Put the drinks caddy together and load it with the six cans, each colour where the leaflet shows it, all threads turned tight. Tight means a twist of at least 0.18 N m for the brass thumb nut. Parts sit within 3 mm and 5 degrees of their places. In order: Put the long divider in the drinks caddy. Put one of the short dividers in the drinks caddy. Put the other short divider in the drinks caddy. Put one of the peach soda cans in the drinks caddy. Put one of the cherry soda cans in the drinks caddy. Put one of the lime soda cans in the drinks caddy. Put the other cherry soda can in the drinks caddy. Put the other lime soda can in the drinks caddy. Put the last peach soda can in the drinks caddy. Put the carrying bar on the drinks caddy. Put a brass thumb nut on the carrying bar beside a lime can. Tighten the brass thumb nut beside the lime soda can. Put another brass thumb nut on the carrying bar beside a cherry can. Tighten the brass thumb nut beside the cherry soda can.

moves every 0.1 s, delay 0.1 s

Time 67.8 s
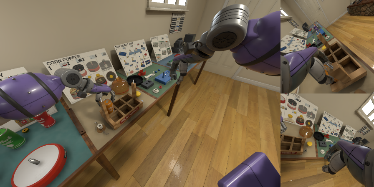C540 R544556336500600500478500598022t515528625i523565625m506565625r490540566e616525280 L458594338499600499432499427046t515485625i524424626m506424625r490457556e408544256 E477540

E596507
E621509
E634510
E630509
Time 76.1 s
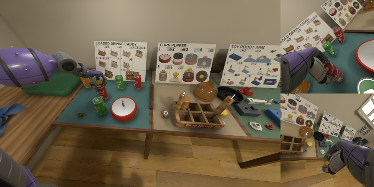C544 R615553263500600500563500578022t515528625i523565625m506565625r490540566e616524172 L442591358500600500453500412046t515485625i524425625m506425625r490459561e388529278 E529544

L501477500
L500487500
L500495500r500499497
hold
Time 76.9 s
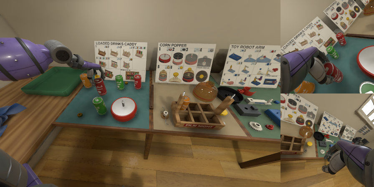C544 R615553263500600500563500578022t515528625i523565625m506565625r490540566e616524172 L442580358500600500453500412046t515485624i524424626m506425625r490458556e387528277 E529544

L515450505
L520448506
L524448506
L529452503e518497530
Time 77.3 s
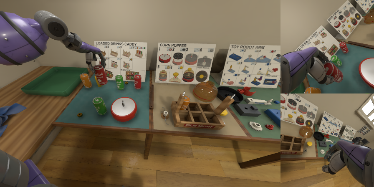C544 R615553263500600500563500578022t515528625i523565625m506565625r490540566e616524172 L449559360500600500453500412046t515485624i524424626m506425625r490457556e390528282 E529544

Re499498499 L536456500e521493530
L544472496500501500500e524494529
Re499501500 L551488494e524495527
L556499492500501500500e527497527
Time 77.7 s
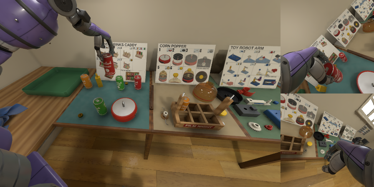C544 R615555263500600500563500578022t515528625i523565625m506565625r490540566e616524172 L465546360500600499452499412046t515485624i524424626m506425625r490457556e399527295 E529544

L556501491e528497527
L555504490500501500500e531497526
L556503490500502500500e534495525
L556504490e537496524
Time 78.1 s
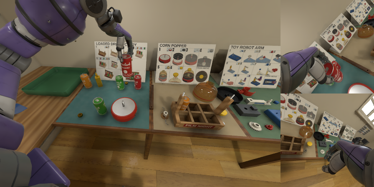C544 R615554263500600500563500578022t515528625i523565625m506565625r490540566e616524172 L489546356500600499451499413046t515485624i524424626m506425625r490457556e411525306 E529544

L555503490e540496522
L556503489500501500500e542496520
L557502488e545497518
L555504487500501500500e547497515
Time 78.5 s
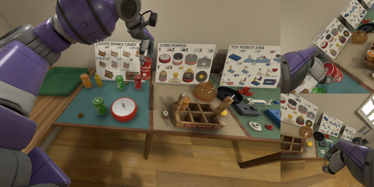C544 R615554263500600500563500578022t515528625i523565625m506565625r490540566e616524172 L513547352499600499450499413046t515485624i524424626m506425625r490457556e428523316 E529544

L554503487e545496511
L556501487501502499500e547494508
L556501486
L555501486
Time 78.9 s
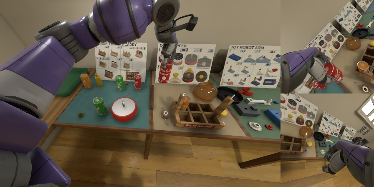C544 R615554263500600500563500578022t515528625i523565625m506565625r490540566e616524172 L537549346499600499448499414046t515485624i524424626m506425625r490457556e449521321 E529544

L555500486500501499500
L554500486
L555499485500501500500e551492490
L555497484501502500500
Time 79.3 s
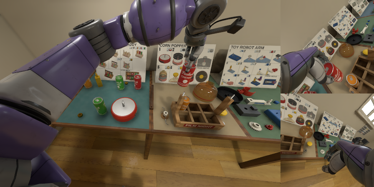C544 R615554263500600500563500578022t515528625i523565625m506565625r490540566e616524172 L560549340500600499447499415046t515485624i524424626m506425625r490457556e471520320 E529544

L554497484
L551502484500501499500t502482497r500499500
L546510485500501499500
L524527488500502500500e519511491
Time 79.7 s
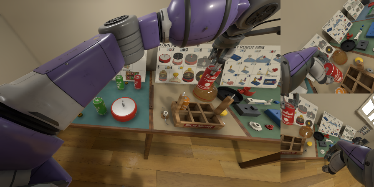C544 R615553263500600500563500578022t515528625i523565625m506565625r490540566e616524172 L582549334499600498446498416046t515485624i524424626m506425625r490457556e493517313 E529544

L499543494501502500500e491520507
L484550499
L482551499500501499500
L489538499500501499500
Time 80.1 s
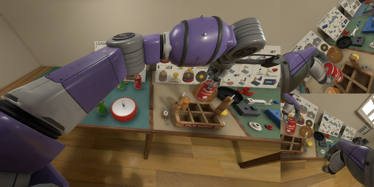C544 R615554263500600500563500578022t515528625i523565625m506565625r490540566e616524172 L583568331499600499444499417046t516485625i524424626m506425625r490457556e495526313 E529544

L495529499
L499514500
hold
hold
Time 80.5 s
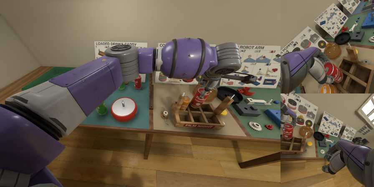C544 R615554263500600500563500578022t515528625i523565625m506565625r490540566e616524172 L580578331500600499443499418046t516485625i524424626m506425625r490457556e491533315 E529544

hold
L500503500499501500500
L499506499498501500500
L499508499
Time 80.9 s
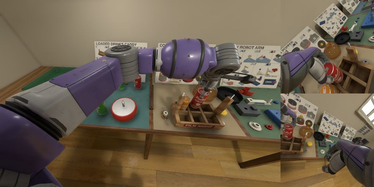C544 R615554263500600500563500578022t515528625i523565625m506565625r490540566e616524172 L580579331500600498443498418046t516485625i524424626m506425625r490457556e491533315 E529544

L500509500
L500513500e500504500
L500516500t500482497e499504500
L500519500
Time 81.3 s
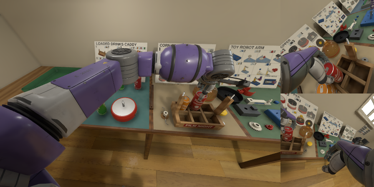C544 R615554263500600500563500578022t515528625i523565625m506565625r490540566e616524172 L580584331500600497443498418046t516485625i524424626m506425625r490457556e490535315 E529544

L500520500
L500516499
L500509500
L499504500
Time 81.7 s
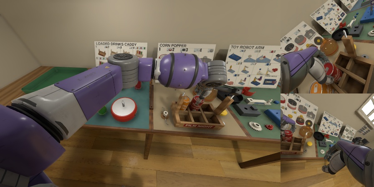C544 R615554263500600500563500578022t515528625i523565625m506565625r490540566e616524172 L580591331500600497443498418046t515485624i524424626m506425625r490457556e490539314 E529544

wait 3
L500500500t500491499i499505499m500505499
Lt500501500i500501500m500501500
Li500499500m500499500
Lt500501500i500498500m500498500
Lt500501500i500497500m500497500
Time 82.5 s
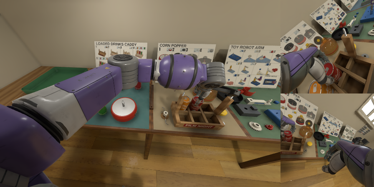C544 R615554263500600500563500578022t515528625i523565625m506565625r490540566e616524172 L580592331500600497443498418049t515487625i524424626m506424625r490457556e490540314 E529544

Lt500502500i500497500m500497500
Lt500506500i500493500m500493500r500502504
Lt500504500r500501505
Lt500502500r500501505
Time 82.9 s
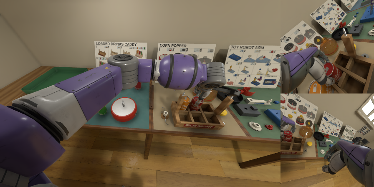C544 R615554263500600500563500578022t515528625i523565625m506565625r490540566e616524172 L580592331500600497443498418059t515491625i524417626m506418626r490458558e490540315 E529544

Lr500501505
L500492500r500501504
L500479500r500501504
L498464500500501500500r500501502
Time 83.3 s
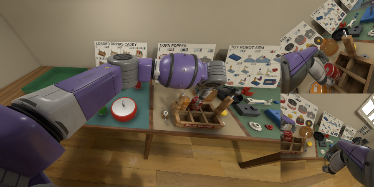C544 R615554263500600500563500578022t515528625i523565625m506565625r490540566e616524172 L580590331500600497443498418062t515492625i524415626m506415625r490459564e490539315 E529544

L494454500500502500500e494475504
L485450500500503500500t500504500i500495500m500495500e485472507
L473453500500504500500e474476510
L461461500500504500500t500504500e463482512
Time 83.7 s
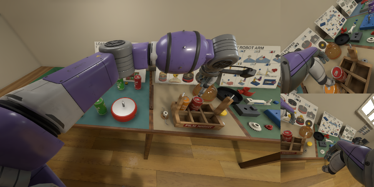C544 R615554263500600500563500578022t515528625i523565625m506565625r490540566e616524172 L576571331500600498440498420066t515494625i524412626m506413626r490460566e487530317 E529544

L453470500500505501500e456486511
L447480500500504501500
L445487500500504500500
L443494500499504501500
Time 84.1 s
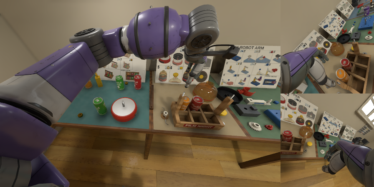C544 R615554263500600500563500578022t515528625i523565625m506565625r490540566e616524172 L556559331500600499435499424071t515496625i524410626m506410625r490460566e468525321 E529544

L443498500499504501500
L443500499499504501500e441501493
L442501499500504501500
L441501500500504500500
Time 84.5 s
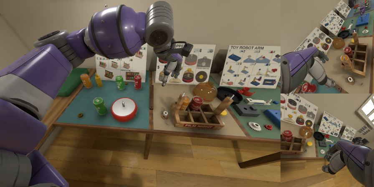C544 R615555263500600500563500578022t515528625i523565625m506565625r490540566e616525172 L532559331500600499431499428071t515496625i524410626m506410625r490460566e444527321 E529544

L443502500499504500500
L442501500499504501500
L443500500499504501500
L444500500500504500500
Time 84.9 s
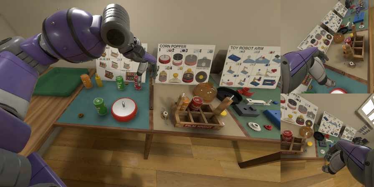C544 R615555263500600500563500578022t515528625i523565625m506565625r490540566e616524172 L507559330500600499427499432071t515496625i524410626m506410625r490460566e419529311 E529544

L444500500500504500500
L442501500500504501500
L444502500499504501500e462502453
L443505500499504500500e465502450
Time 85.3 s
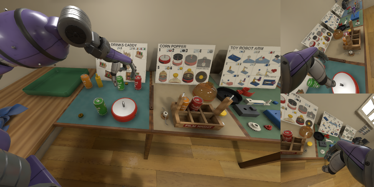C544 R615555263500600500563500578022t515528625i523565625m506565625r490540566e616524172 L483559330500600500423500437071t515496625i524410626m506410625r490460566e398528294 E529544

L445508500500504500500e472502451
L445514500500504500500e477501451
L449524500500504500500
L456534500500504501500
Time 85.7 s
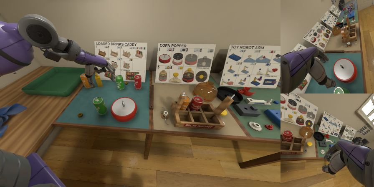C544 R615554263500600500563500578022t515528625i523565625m506565625r490540566e616524172 L460563330500600500419500441071t515496625i524410626m506410625r490460566e385528272 E529544

L467541500500504501500
L479541500500504501500
L489535500e499503495
L496521500500501500500
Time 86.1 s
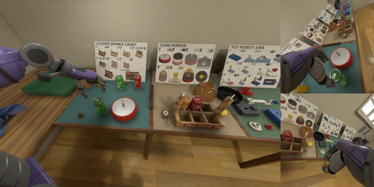C544 R615554263500600500563500578022t515528625i523565625m506565625r490540566e616524172 L447579330500600500416500446071t515496625i524410626m506410625r490460566e382527260 E529544

L499509500
hold
hold
hold
L500509500
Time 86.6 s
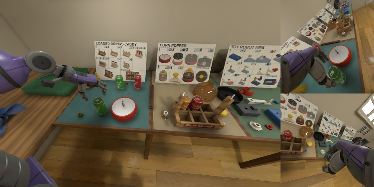C544 R615553263500600500563500578022t515528625i523565625m506565625r490540566e616524172 L447583330500600500416500446071t515496625i524410626m506410625r490460566e381528260 E529544

L500518500501501500500
L500522500
L500519500
L500515500
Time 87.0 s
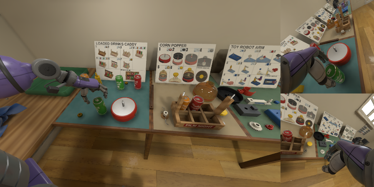C544 R615553263500600500563500578022t515528625i523565625m506565625r490540566e616524172 L447590330500600500415500447071t515496625i524410626m506410625r490460566e382528261 E529544

L500512500
L500507500
hold
hold
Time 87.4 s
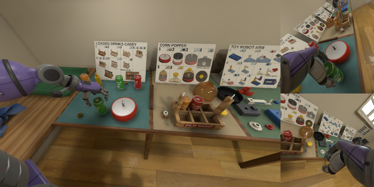C544 R615553263500600500563500578022t515528625i523565625m506565625r490540566e616524172 L447594330500600500415500447071t515496625i524410626m506410625r490460566e382528262 E529544

Lt500498500i500502500m500503500
L500500500t500496500i500504500m500505500
Lt500496500i500504500m500505500
Lt500496500i500504500m500505500
Lt500496500i500504500m500505500
Lt500496500i500505500m500505500
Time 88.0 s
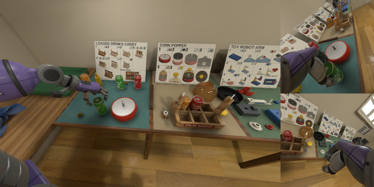C544 R615553263500600500563500578022t515528625i523565625m506565625r490540566e616524172 L447594330500600500415500447062t515492625i524415626m506416626r490460566e382528262 E529544

Lt500496500i500505500m500505500
Lt500496500i500505500m500505500
Lt500496500i500505500m500505500
Lt500496500i500505500m500505500
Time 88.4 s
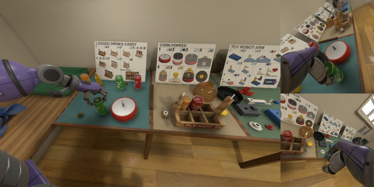C544 R615553263500600500563500578022t515528625i523565625m506565625r490540566e616524172 L447594330500600500415500447051t515488625i524421626m506422626r490460566e382528262 E529544

Lt500501500i500506500m500500499
Lt500494500i499502500m500503499
Lt500487498i499504499m500506498r500500497
Lt501480497i499507499m500508498
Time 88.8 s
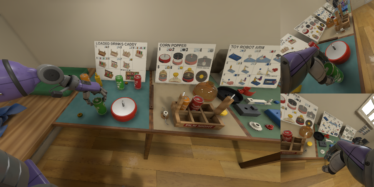C544 R615553263500600500563500578022t515528625i523565625m506565625r490540566e616524172 L447594330500600500415500447049t515488625i524424626m506424625r490460566e382528262 E529544

L500498500t501482497i499508498m500508498r500500497
L500489500t501482497i499510498m500511497r500500497
L500479500
L500475500m500510498r500500497
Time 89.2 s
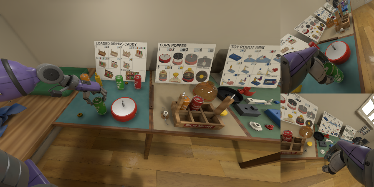C544 R615553263500600500563500578022t515528625i523565625m506565625r490540566e616524172 L447593330500600500415500447046t515485624i524424625m506424625r490460563e382528261 E529544

L501478499
L500487500r500499497
hold
hold
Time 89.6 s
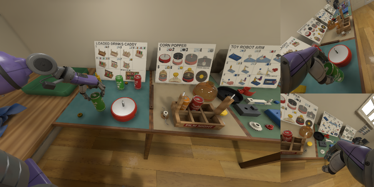C544 R615553263500600500563500578022t515528625i523565625m506565625r490540566e616524172 L447584330500600500415500447046t515485624i524424625m506425625r490460559e382527260 E529544

Lr500499498
L501497500e501504502
L503487503
L506476508r500499499
